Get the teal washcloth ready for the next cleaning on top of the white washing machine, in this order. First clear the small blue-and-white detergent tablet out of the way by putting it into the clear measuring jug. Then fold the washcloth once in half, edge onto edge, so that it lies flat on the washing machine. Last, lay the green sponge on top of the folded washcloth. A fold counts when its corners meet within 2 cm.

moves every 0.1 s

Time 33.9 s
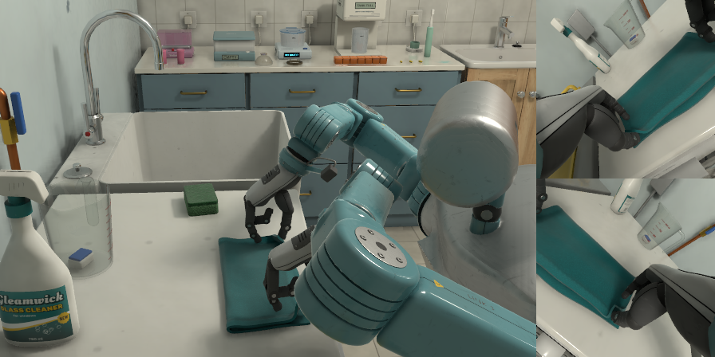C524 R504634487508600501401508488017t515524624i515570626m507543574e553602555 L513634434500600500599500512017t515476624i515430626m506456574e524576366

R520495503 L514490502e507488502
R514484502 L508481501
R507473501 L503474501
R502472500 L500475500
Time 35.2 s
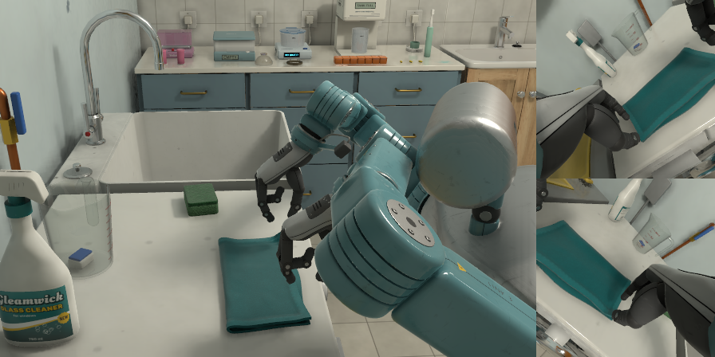C524 R507624487507600501401507488012t515527624i515565626m507543574e552599554 L517622434500600499599500512017t515476624i515430626m506456574e528570365

R484521496499500503500t500504500
R491521499t500504500
R498520502500500501500t500504500
R503515505t500503499i501495498
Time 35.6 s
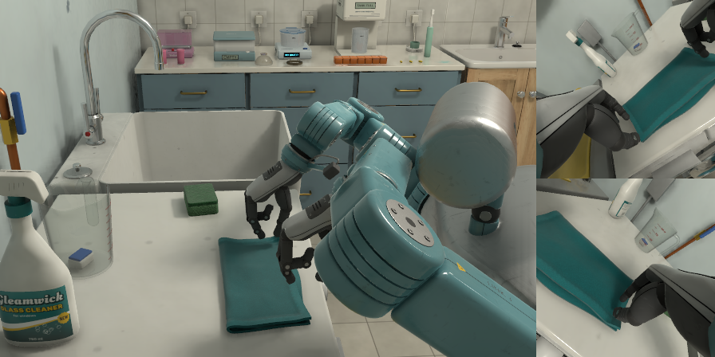C524 R503632486505600500401505488006t515531624i515561626m507544574e553602555 L517622434500600499599500512017t515476624i515430626m506456574e528570365

R505510507t500501500i500500499
R506507509
R506505509
R504503505t500503499i500497499
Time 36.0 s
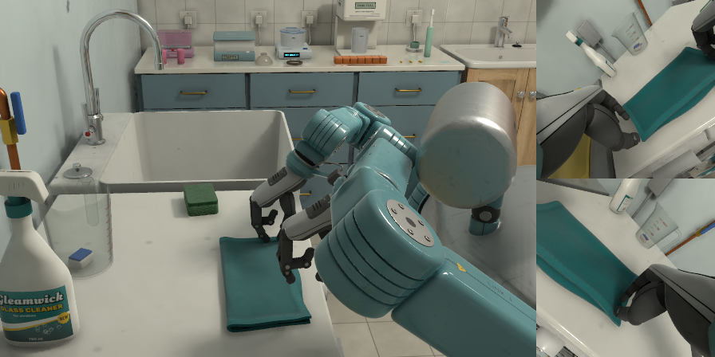C524 R505636489504600501401504488003t515533624i516560625m507544574e558605557 L517622434500600500599500512017t515476624i515430626m506456574e528570365

Rt501510497i502490497m500500497
R500501500t502516494i503484494
R500499500t501514495i502486495m500500497
R500492500i501492497m500500497
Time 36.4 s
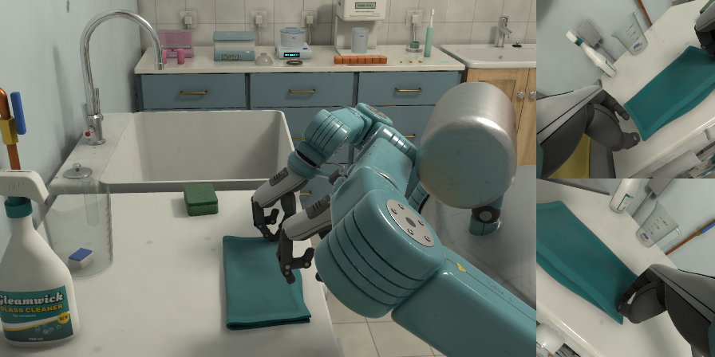C524 R506636490504600501401504488000t516542621i517551622m507544571e558605557 L517622434500600499599500512017t515476624i515430626m506456574e528570365

R500484500t500506498i501494498m500500497
R500478500t501504499i501496499m500500497
R500475500t500492503i499509503m499501503
R500478500
